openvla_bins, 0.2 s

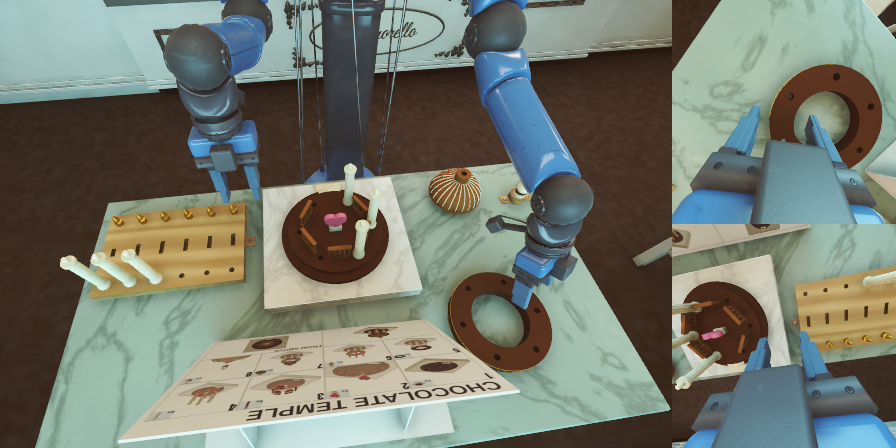R -168 -58 569, 3 68 73, -99 12 -7, 43. L 383 127 627, 20 73 65, -79 51 -33, 66. Base. Camera 635, 1 -53 -85

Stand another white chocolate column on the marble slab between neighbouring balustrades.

93 143 124 128 128 128 116 128 128 128 128 128 128 179 128 128 128
